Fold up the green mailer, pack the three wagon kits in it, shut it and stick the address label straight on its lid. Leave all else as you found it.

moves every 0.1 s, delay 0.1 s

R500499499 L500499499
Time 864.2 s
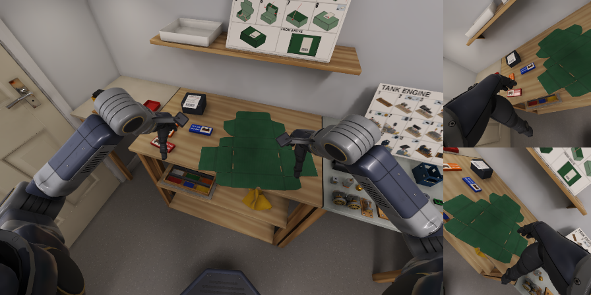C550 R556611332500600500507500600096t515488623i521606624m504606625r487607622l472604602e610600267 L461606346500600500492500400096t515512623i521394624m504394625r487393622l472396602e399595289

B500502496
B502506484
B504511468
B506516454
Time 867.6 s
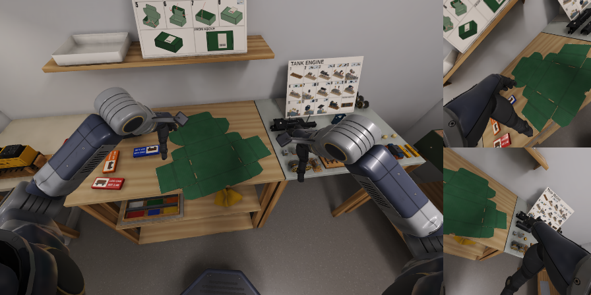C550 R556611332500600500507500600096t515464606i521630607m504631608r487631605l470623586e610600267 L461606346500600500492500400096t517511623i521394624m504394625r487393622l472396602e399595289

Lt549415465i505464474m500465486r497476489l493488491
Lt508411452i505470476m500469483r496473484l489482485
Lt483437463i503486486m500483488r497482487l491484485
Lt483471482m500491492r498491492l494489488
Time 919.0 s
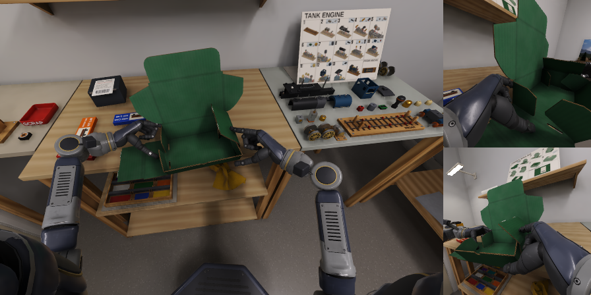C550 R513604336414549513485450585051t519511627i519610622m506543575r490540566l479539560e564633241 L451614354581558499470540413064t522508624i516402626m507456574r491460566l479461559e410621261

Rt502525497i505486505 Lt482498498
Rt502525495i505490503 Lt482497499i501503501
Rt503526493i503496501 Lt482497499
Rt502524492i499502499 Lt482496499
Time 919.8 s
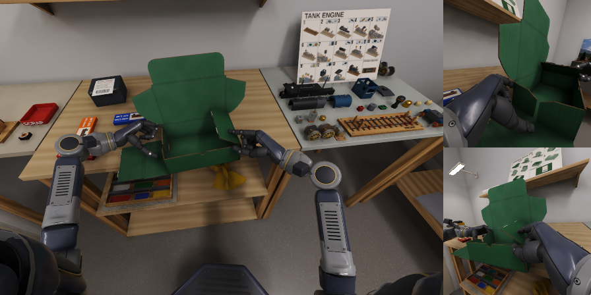C550 R513604336414549512483450585006t520553619i519606624m506543575r490540566l479539560e565633242 L451614354581558498470540414063t521508624i516403626m507456574r491460566l479461559e410621262

R500501500500499500500t498482506i504500500
R501505499503495503500i508500501 Lt481498498
R502510497505490505500t502494503i508502500 Li500503501
R502511495507488507500t501500500i507502499 Lt481498498
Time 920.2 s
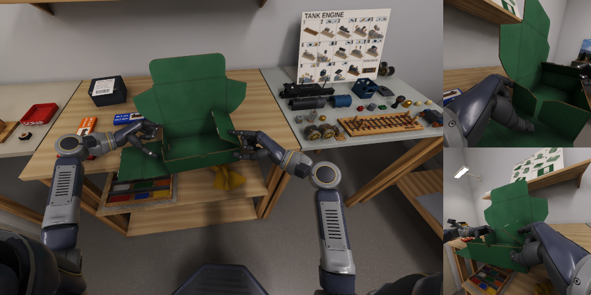C550 R513606335412546509481447582025t517535625i523607624m506543575r490540566l479539560e565633242 L451614354581558498470540414063t520507624i516403626m507456574r491460566l479461559e410621262

R502510495506489508500t500501500i502498501 Lt481497499
R500507497500492506500i498495502
R499504499494494503500i492494502 Lt481498498
R499504500490496502500i492490503 Lt481499497
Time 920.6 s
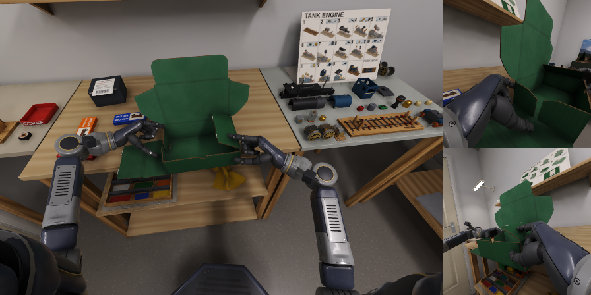C550 R513609333407537498476441577025t517536625i526609623m506543575r490540566l479539560e566633243 L451614354581558498470540414061t519506624i516403626m507456574r491460566l479461559e410621262

R499504501489497502500i492487504 Li500502500
R499505502489497502500i492487503
R500505502489497503500 Lt480499498i500502500
R500506502490497504500i494493502 Lt481499498
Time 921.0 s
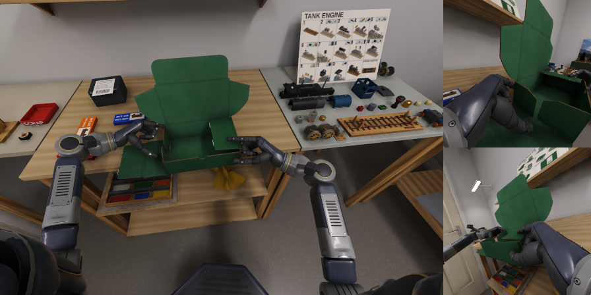C550 R513609333406531488474452583022t517536625i520602625m506543575r490540566l479539560e569632246 L451614354581558499470540414061t519506623i515403626m507456574r491460566l479461559e410621262

R500506502490497504500i496497501
R500507502489497503500i498498501e507498504 Li501502501
R500509502489497503500i499502499e506498503
R499510502489498503500i498504498e503499502 Lt482500498i501503501
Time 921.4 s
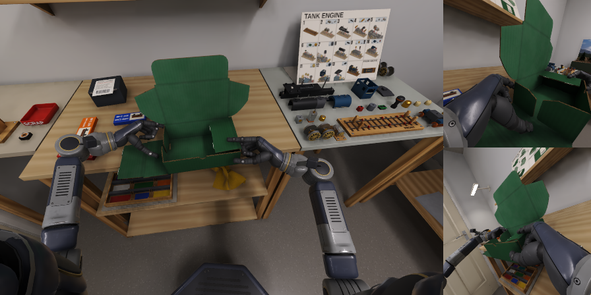C550 R513610333405522480472460587022t517536625i522603625m506543575r490540566l479539560e571632248 L451614354581558499470540414061t518506624i515402626m507456574r491460566l479461559e410621262

R499510502489498502500i495506498
R499510502491499501500i492505498
Ri492503499
Ri492500500
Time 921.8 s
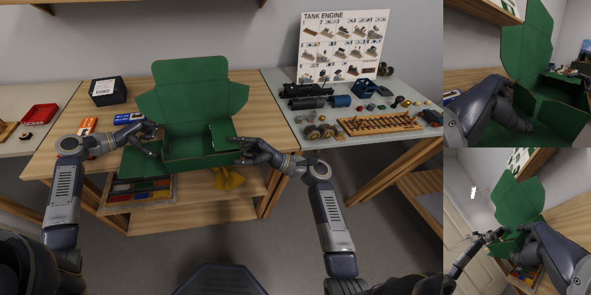C550 R513610333404516476472466590025t517536625i527609623m506544575r490540566l479539560e572631248 L451614355581558499470541414061t518505624i515403626m507456574r491460566l479461559e410621262

Ri492497501 Li501502501
Ri492494502 Lt482500498
Li502501500
Ri492493502
L502506502500500501500i501500500
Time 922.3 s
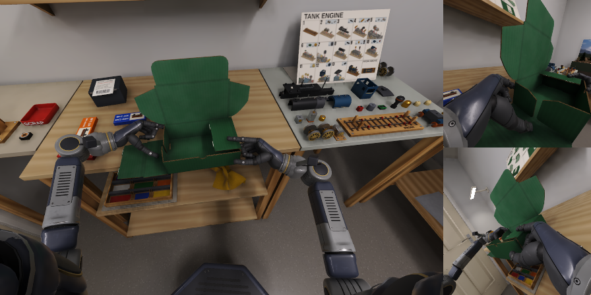C550 R513610333404516476472466590024t517536625i528608624m506543575r490540566l479539560e572631248 L451614355581558499470541414061t518505624i515402626m507456574r491460566l479461559e410621262

L503501502494498503500t481500498
Ri492495502 L499496503489496505500t482500497
Ri492495502 L485493503487498505500
Ri492495502 L470492500489499504500t494500499
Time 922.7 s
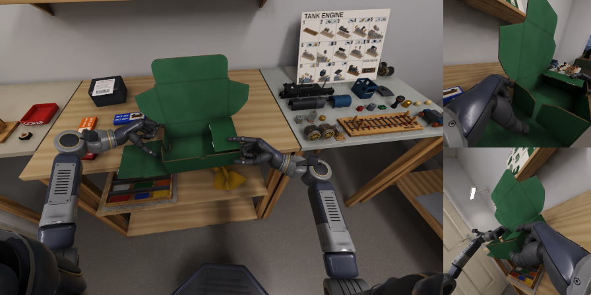C550 R513610333404516476472466590023t517536625i528605624m506543575r490540566l479539560e572631248 L451613354579561496471531409061t505505623i516401626m507456574r491460566l479461559e407619263

L459491494493500502500t510505501i500498499
Ri492494502 L456491484497499500500t514506502i499494498e484488491
L464489471500497497500t514506501i499493498
L474488460503496495500
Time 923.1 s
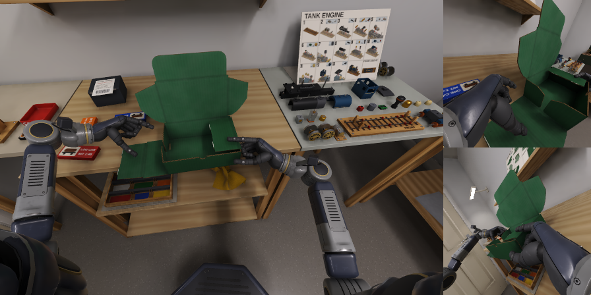C550 R513610333404516476472466590023t517536625i529605624m506543575r490540566l479539560e572631247 L435609351577563489472519406065t508509623i516400625m507456574r491460566l479461559e399613263

L482490454505495492500
L486496452507494491500t501501500
L487506456509494489500
L486515463512495488500
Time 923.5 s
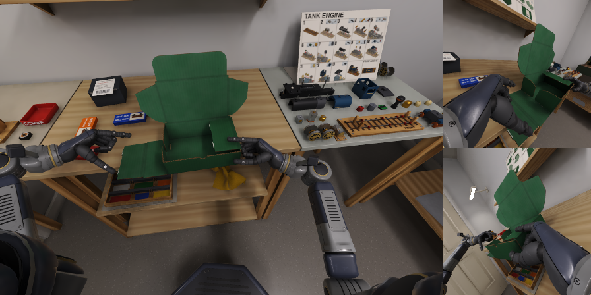C550 R514610333404516477472466590023t517536625i529605624m506543575r490540566l479539560e572631248 L426605333584555500482528406071t515512623i515395624m507456574r491460566l479461559e408621248

L486522468513496489500e546521493
L487525470513496489500e544517503
L487528471513496489500e538512506
L488531474511497490500e527507507
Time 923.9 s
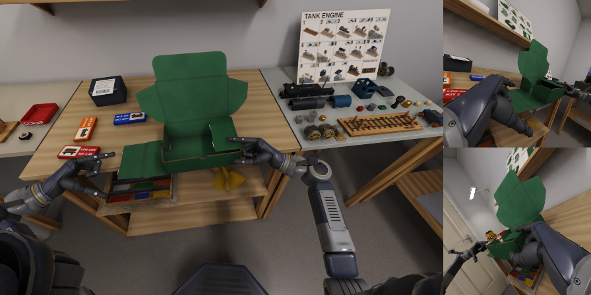C550 R513610333404516476472466590023t517536625i529605624m506543575r490540566l479539560e572631248 L420612318591538516496547412072t515512623i515395624m507456574r491460566l479461559e427631243

L491537484507499494500e513503506
L495537495503500497500e502501503
L498522500
hold
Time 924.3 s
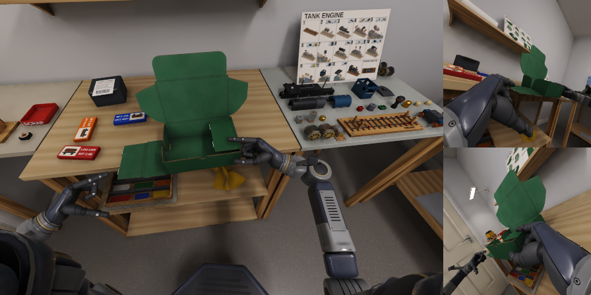C550 R513610333404516476472466590023t517536625i530605624m506543575r490540566l479539560e572631248 L415627311594525523505557418072t515512623i515395624m507456574r491460566l479461559e435632245

hold
hold
hold
L500501500
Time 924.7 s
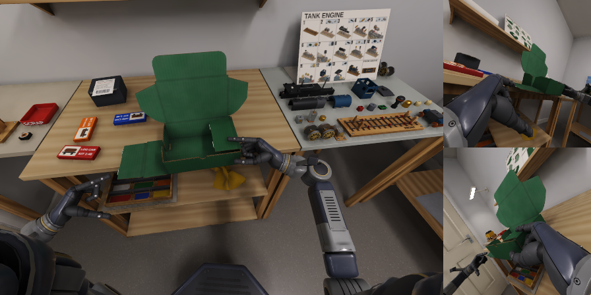C550 R513610333404516476472466590023t517536625i530605624m506543575r490540566l479539560e572631248 L415628311594525523505557418072t515512623i515395624m507456574r491460566l479461559e434632245

L499501500
hold
hold
L503511506
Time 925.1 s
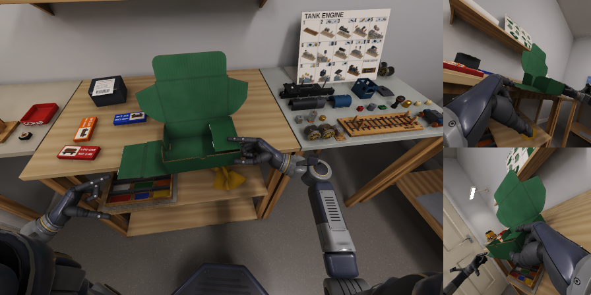C550 R513610333404516476472466590023t517536625i530605624m506543575r490540566l479539560e572631248 L415628311594525523505557418072t515512623i515395624m507456574r491460566l479461559e434632245

L507520510
L514518510
Ri492495502 L520510509
L523504508
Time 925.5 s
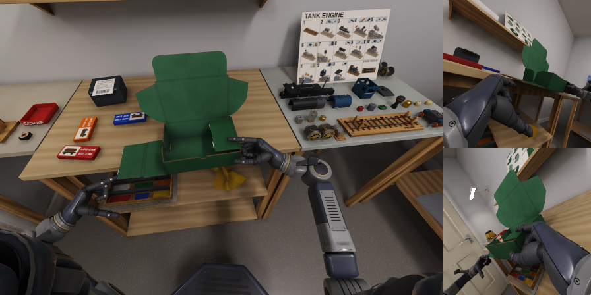C550 R514610333404516476472466590023t517536625i530605624m506543575r490540566l479539560e572631248 L419635315594525523505557418072t515512623i515395624m507456574r491460566l479461559e436633246

L522499506
Ri492494502 L514487504
L506474502500500501500
Ri492494502 L503466501501502503500
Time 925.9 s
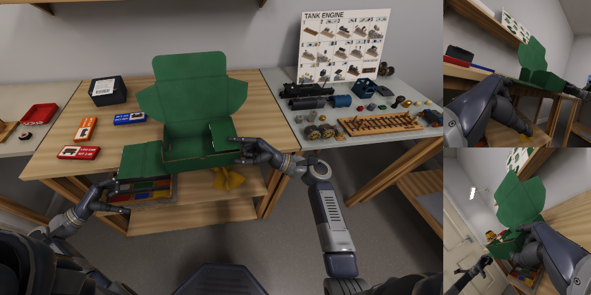C550 R513610333404516476472466590023t517536625i530605624m506543575r490540566l479539560e572631248 L427631317594526523504557418072t515512623i515395624m507456574r491460566l479461559e442634245

L504464502501505504500i500499500
L505467505502509507500
L505472506503511510500
L505478506504512511500e467493504
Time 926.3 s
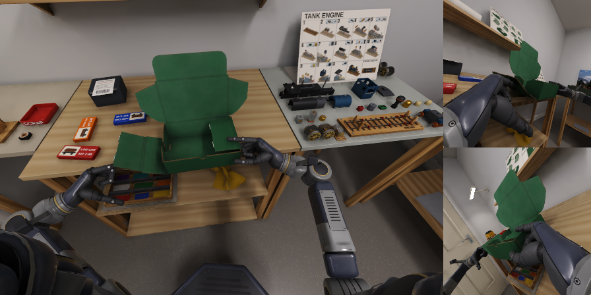C550 R513610333404516476472466590023t517536625i530605625m506543575r490540566l479539560e572631248 L428617318593534514491559420071t515512623i515396624m507456574r491460566l479461559e438633246

Ri492495502 L504482506504513512500i501497499
L503485507505512512500
L504487508506512511500
L504488507507512511500i502496499
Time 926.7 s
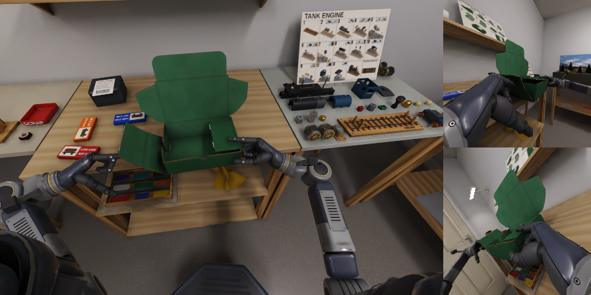C550 R514610333404516477472466590023t517536625i530605624m506543575r490540566l479539560e572631248 L430610320587550501466560428071t515512623i515396624m507456574r491460566l479461559e424629249

Ri492495502 L504490507506511510500e474487511
Ri492496501 L503494504504507506500e483491505
Ri492497501 L501498501
hold
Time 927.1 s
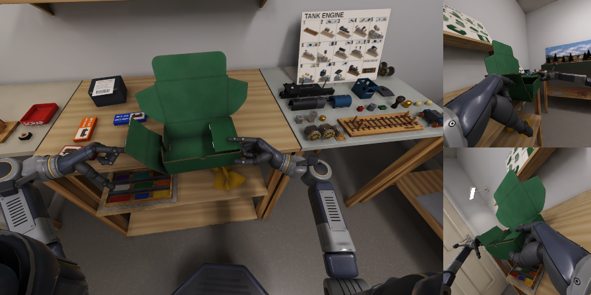C550 R513610333404516476472466590023t517536625i530604625m506543575r490540566l479539560e572631247 L431607322580560493450560438072t515512623i516393623m507456574r491460566l479461559e414625254

R499507502i492498501 Li500499500
Ri492497501 L501500501t500496501i500504501
Ri492495502 L506496504504501502500t500489501i499512502
Ri492494502 L512492508509503503500t500489501i499512501
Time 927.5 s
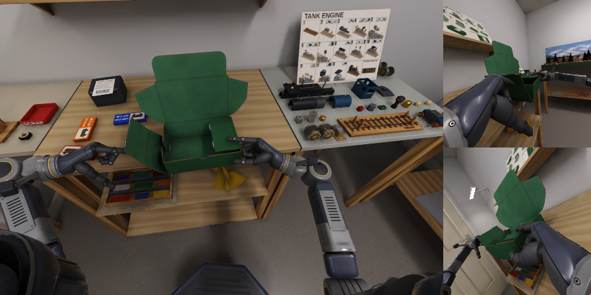C550 R513610333404516476472466590023t517536625i530605624m506543575r490540566l479539560e572631248 L431607322580560494450561438068t515510624i516398625m507456574r491460566l479461559e414625254

L514492509510504503500t500487500i500509499
L514493508510504503500t500488500
L514493507510504503500t499487500i500507499
L514494507509504503500t500486500i500513500
